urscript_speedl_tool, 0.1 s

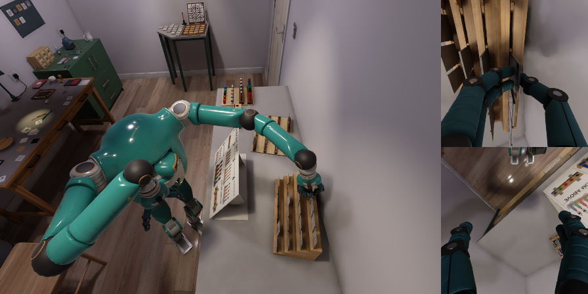R -248 675 309, 0 100 0, 69 0 73, 126, tips 0 -75 146, 12 74 147, -12 74 147. L 318 847 444, 29 95 -6, 94 -30 -18, 1, tips 0 11 146, 12 -7 146, -12 -7 146. Base. Camera 1041, -6 76 65, 100 8 0

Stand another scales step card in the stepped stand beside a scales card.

speedl(in_tool([0.000, 0.000, 0.000, 0.00, 0.00, 0.00]), a=5) # right
rq_move(0) # right
set_thumb([0.000, 0.000, 0.000]) # right
set_index([0.000, 0.000, 0.000]) # right
set_middle([0.000, 0.000, 0.000]) # right
speedl(in_tool([0.000, 0.010, -0.026, 0.00, 0.00, 0.00]), a=5) # left
rq_move(240) # left
set_thumb([0.000, 0.019, 0.001]) # left
set_index([0.000, -0.019, 0.000]) # left
set_middle([0.000, 0.000, 0.000]) # left
set_base([0.000, 0.000, 0.00])
